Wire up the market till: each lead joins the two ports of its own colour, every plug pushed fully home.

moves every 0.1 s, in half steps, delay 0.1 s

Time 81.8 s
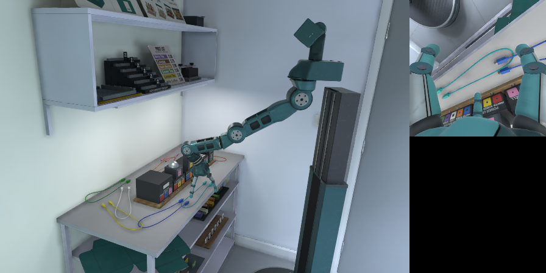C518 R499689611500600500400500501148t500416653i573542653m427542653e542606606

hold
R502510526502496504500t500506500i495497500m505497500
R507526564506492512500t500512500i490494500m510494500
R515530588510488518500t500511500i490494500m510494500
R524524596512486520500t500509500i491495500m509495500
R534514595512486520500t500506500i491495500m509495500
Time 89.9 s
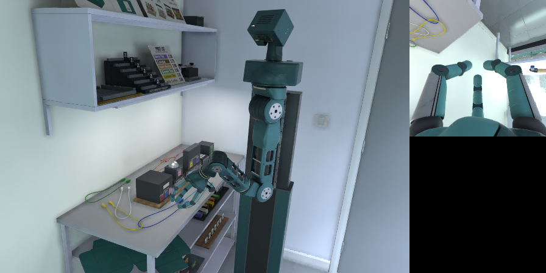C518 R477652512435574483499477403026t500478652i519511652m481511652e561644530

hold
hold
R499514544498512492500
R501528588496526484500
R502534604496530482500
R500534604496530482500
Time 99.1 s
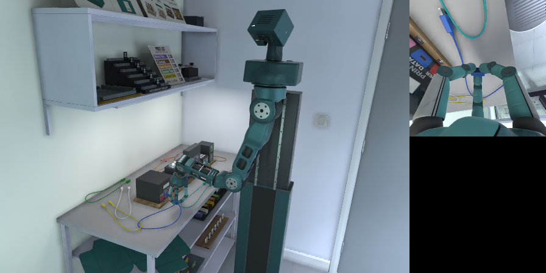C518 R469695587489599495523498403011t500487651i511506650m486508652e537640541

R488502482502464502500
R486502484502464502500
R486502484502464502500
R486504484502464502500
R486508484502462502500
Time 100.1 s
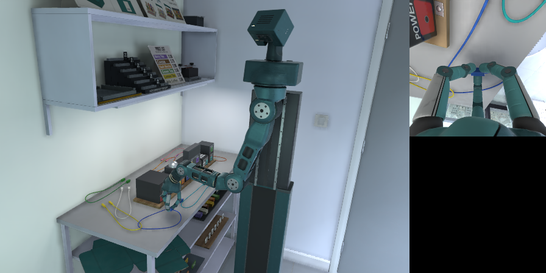C518 R462701579491599493577502437011t500487651i511506650m486508652e538641541

R502522500500500500500t500504498m512493494
R500508500t500500499i498499498m507496496
R500502500t500493501i506503501m498501499
Rt500488502i512507502m492504500
Rt500488502i512507502m492505500
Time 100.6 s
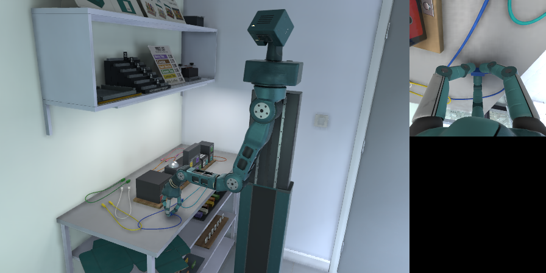C518 R462706579491599492578502437014t500485651i512507650m485509652e538641541

Ri510506502
Rt500498500i508504502
Ri507504502
hold
hold
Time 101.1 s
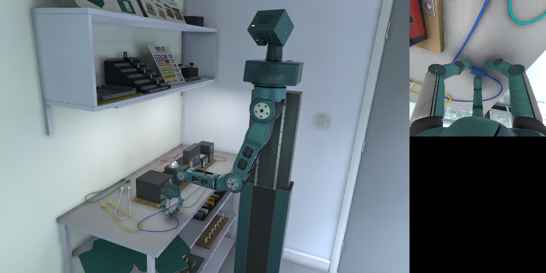C518 R462706579491599493578502437035t500473653i521512651m477513652e538641541

Ri506503502
Ri506503503
R502502500
R502496500
R502486500
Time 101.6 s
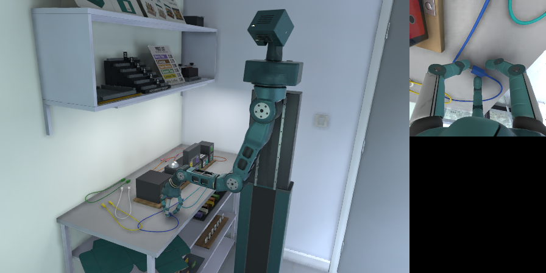C518 R461706579491599493578502437036t500474653i523513652m477513652e538641541

R500466500
R500450500i498499499
R500466500i496498498
R500488500
hold
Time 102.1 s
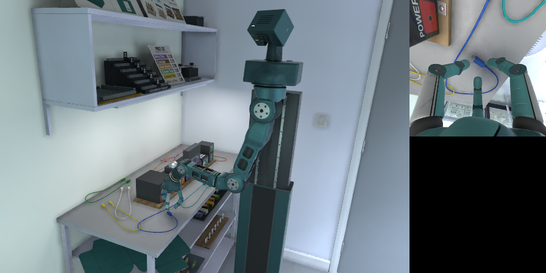C518 R462698579491599493578502437038t500474652i525515653m477513652e539641540

Ri499499500
hold
hold
hold
hold
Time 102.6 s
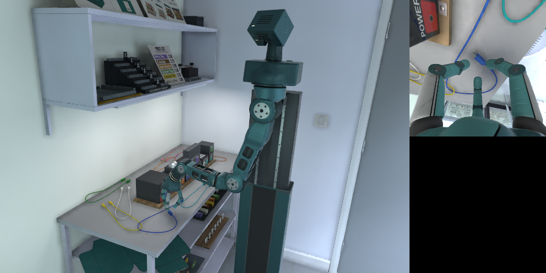C518 R462697579491599492578502437037t500474652i523513652m477513652e538641541

hold
hold
R500502482500514498500t500504500i497498500m503498500
R501502466498530496500i496498500m504498500
R501500460498534498500i496498500m504498500
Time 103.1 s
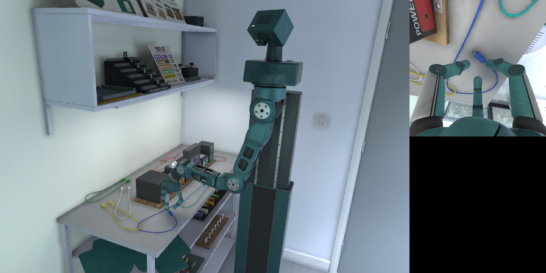C518 R462698576492599493573501431033t500476652i522513653m478513652e538641540

R499500460498534498500t500503499i495497499m504498499
R499502460498534498500t500501500i499499500m501499500
R499502460498534498500
R501502460496534498500
R501502462496534498500
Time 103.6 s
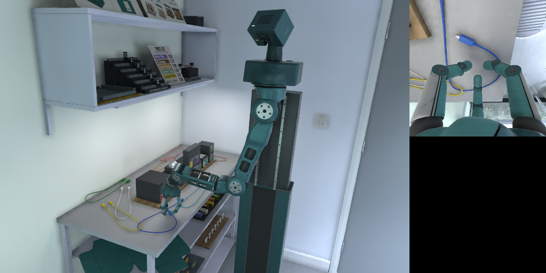C518 R462698566491599494547499412026t500478652i518511652m481511652e539641535

R499500462498534498500
R499500460500534496500
R499502460500534496500
R499502462498534498500
R501502460498534498500
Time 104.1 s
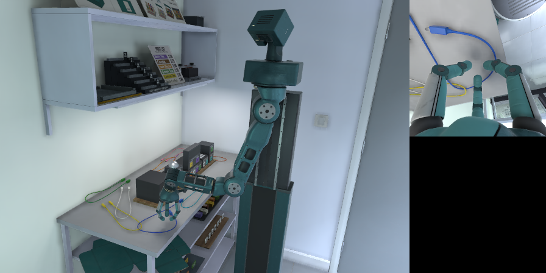C518 R462698554491600496512497401026t500478652i519511652m481511652e534640532

R501500460498534498500
R501502460498534498500
R501502464498532498500
R500500478500520498500
hold
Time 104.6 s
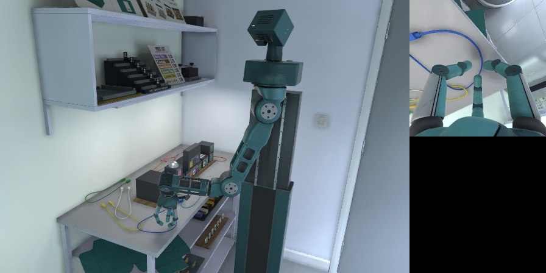C518 R462699544492600498484496401026t500478652i519511652m481511652e530639529

hold
hold
R500500500 B497500500
B487500500
B472500501
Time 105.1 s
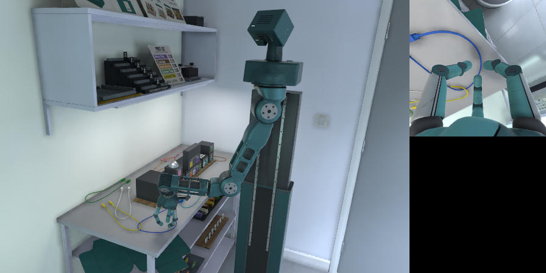C518 R462699545492600498484496401026t500478652i519511652m481511652e530639529

B459500502
B449500502
B443500502
B441500502
B442500502
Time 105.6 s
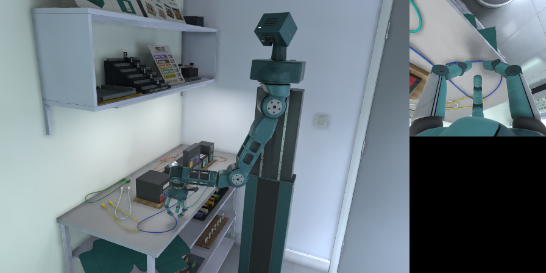C518 R473699569492600497484496401026t500478652i519511652m481511652e539639550

B448500502
B457500502
B469500502
B482500501
B495500498
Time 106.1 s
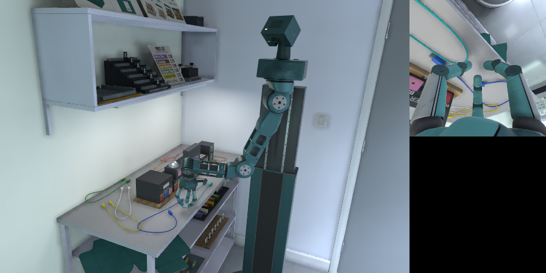C518 R482698590492600497485496401026t500478652i519511652m481511652e550639574

B501500490
B501500479
B500500467
B500500456
R502500508 B500500447
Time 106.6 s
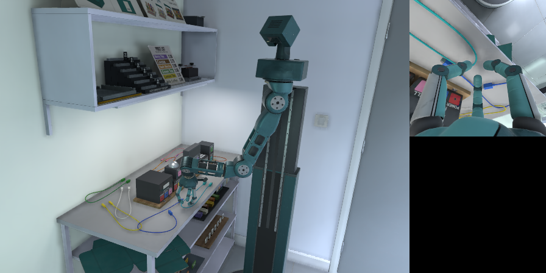C518 R482699597492600498478496403026t500478652i519511652m481511652e549639577

B500500440
B500500434
B500500428
R500498500 B500500424
B500500423
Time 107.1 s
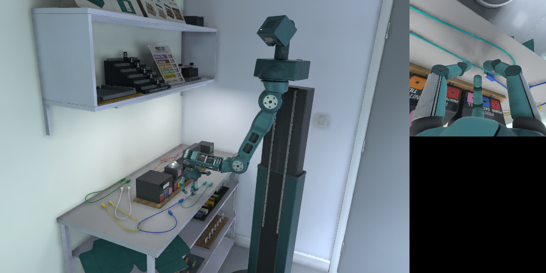C518 R486699623492600500454496411026t500478652i519511652m481511652e546639587

B500500423
B500500425
R500500498500502500500 B500500428
B500500433
B500500440
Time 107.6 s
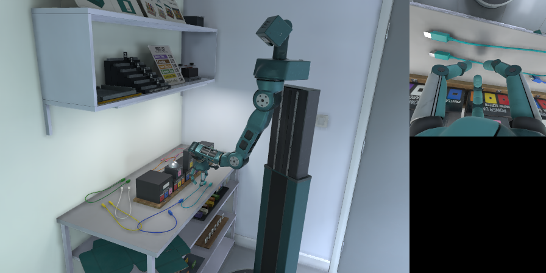C518 R499699651492600502431496428026t500478652i519511652m481511652e546639599

B500500449
B500500457
B500500467
B500500478
R498500498 B500500490
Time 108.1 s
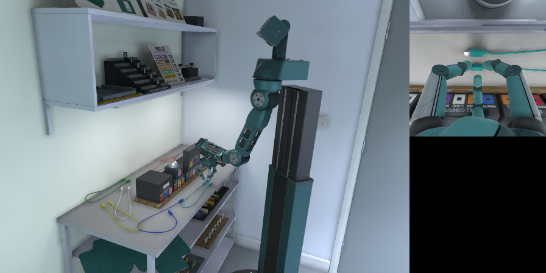C518 R510699666492600503419496441026t500478652i519511652m481511652e548639607

R498500498500498500500
hold
hold
hold
R496500496
R492500492
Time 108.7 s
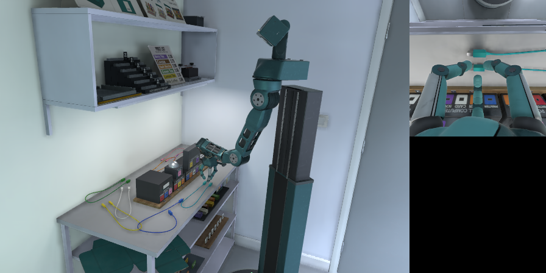C518 R510699666492600503419496441026t500478652i519511652m481511652e548639607

hold
R498500498
hold
hold
R522508492490496506500
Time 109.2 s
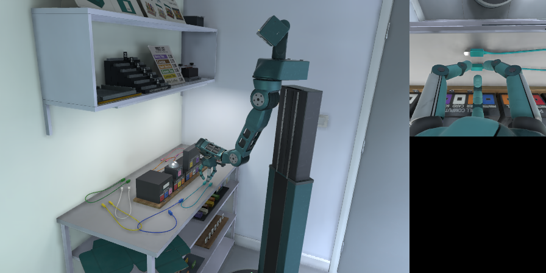C518 R509699665492600503419496441026t500478652i519511652m481511652e547639607

R542518487480492510500
R538526489486494506500
R520528494494498502500
R506524496
R500516500
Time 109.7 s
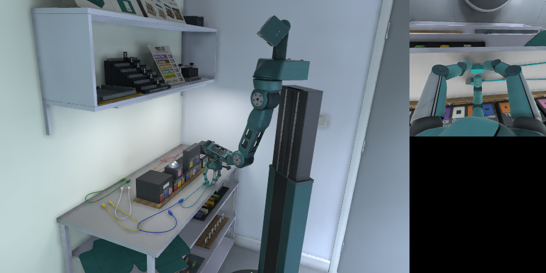C518 R517704662488599493422486439026t500478652i519511652m481511652e552640606

R498508500
hold
Rt500498501
Rt500501501i498499500m502499500
Rt500503501i496498500m507496500
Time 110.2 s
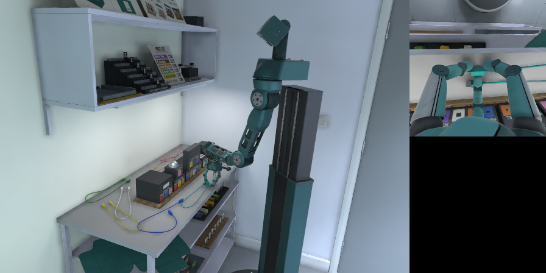C518 R516706663488599493422487439026t500480652i519511652m481511652e552640606

Rt500504500i496497500m504498500
Rt500504500i496497500m504498500
Rt500499500i498499500m499500500
Rt500502499i496498498m505497498
Rt500505498i493496496m510494495
Rt500508496i490494494m513492493
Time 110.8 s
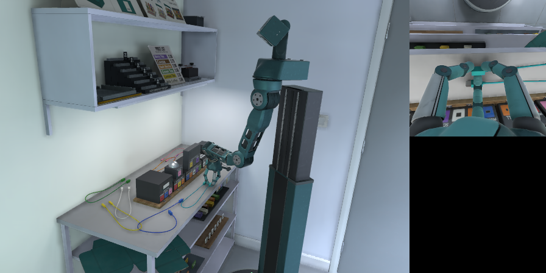C518 R516706663488599493422487439018t500483652i514508653m484509653e552640606

hold
Rt500507497i493496496
R498500500t500506498i494497497m511493494
Ri494497497m511493494
hold
Ri493496496
hold
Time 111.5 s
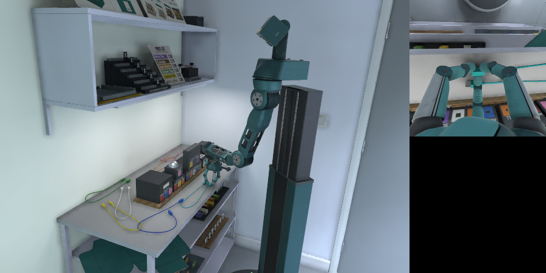C518 R516706662488599493422486439013t500486651i512507651m485509652e552640606

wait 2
R500494500
R500488500
R500478500
R500468500
R500454500
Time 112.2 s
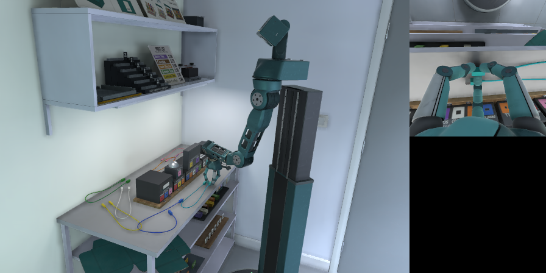C518 R516702663488599493422486439013t500486651i511507650m485509652e552640606

R500444500
R500462500
R500486500
hold
hold
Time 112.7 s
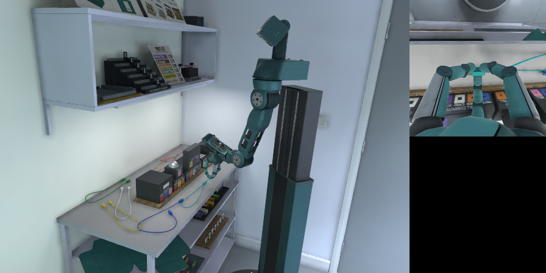C518 R516693662488599493422486439013t500486651i511507650m485509652e552640606

R500502522502486500500
R499504542504470500500
R501504550504466500500
R501502548504466502500
R499502548504466502500
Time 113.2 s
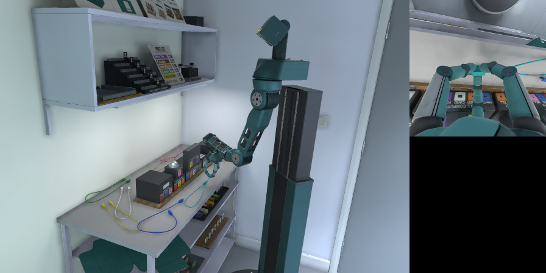C518 R516694670489599493434488426013t500486651i511507650m485509652e551639609

R499504548504466500500
R499502548504466500500
R501502548504466502500
R501502548504466502500
R499502548504466500500
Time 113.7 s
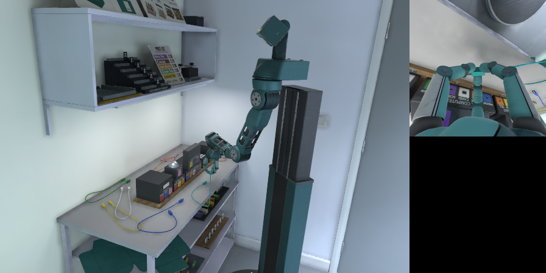C518 R516695685491599492465489407013t500486651i511507650m485509652e550636618

R499502548506466500500
R501504548506466502500
R499504546504466502500
R499504546504466502500
R501512546506466500500
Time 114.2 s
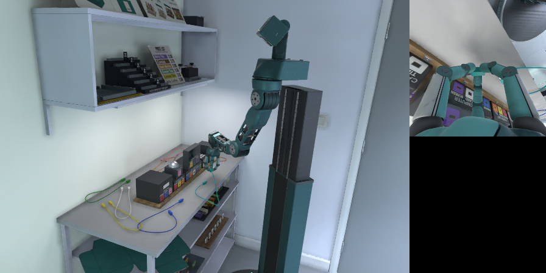C518 R516696697493599493494492400013t500486651i511507650m485509652e550633625

R501522542506468500500
R500534526504480502500
R500542508
R502536500500500500500
R500520498
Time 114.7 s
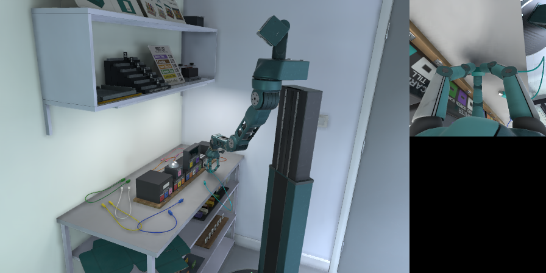C518 R516704705493600494516495401013t500486651i511506650m485509652e548627633

R500508498t500501499i497499498m507496496
Rt500493501i505503501m499501499
Rt500489501i511506502m493504500
Rt500489501i512507502m493504500
hold
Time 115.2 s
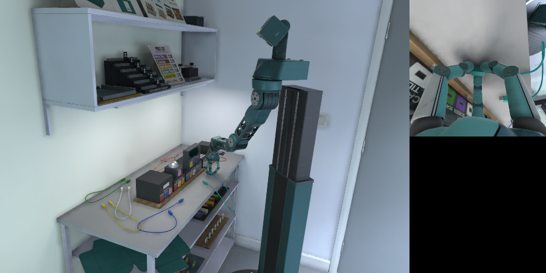C518 R516706705493600494516495401022t500480652i515509651m483510652e548627634

Rt500496501i503502501
hold
Rt500498500
R500502500t500498500
hold
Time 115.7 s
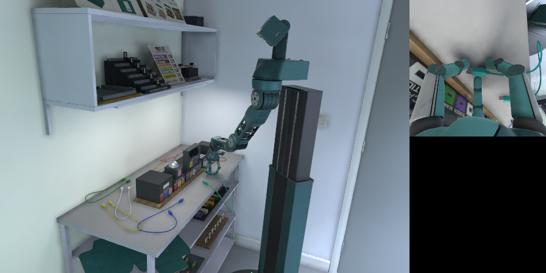C518 R516706705493600494516496401036t500473652i523513653m477513652e548627634

Rt500500501
R500500500i499500500m501500500
R500494500t500504499i495497498m505497498
R500484500t500501500i501500500m500500501
R500464502m499501501
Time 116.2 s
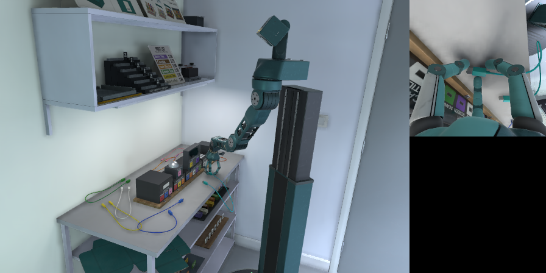C518 R516705705493600494516495401034t500473653i521512652m478513652e548627633

R500450500t500499500
R500464498
hold
R500500500
hold
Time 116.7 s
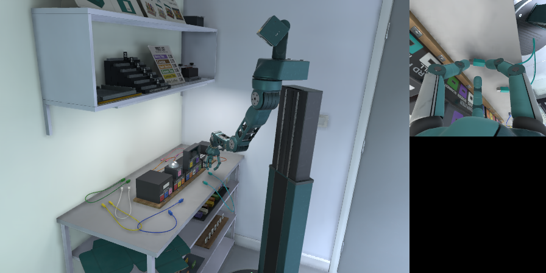C518 R516697705493600495516496401036t500474652i523513653m477513653e549629631

hold
hold
R500498494490514502500t500505500i496497500m504498500
R498496488482526504500
R498494486478530504500t500501500i499499499m502499499
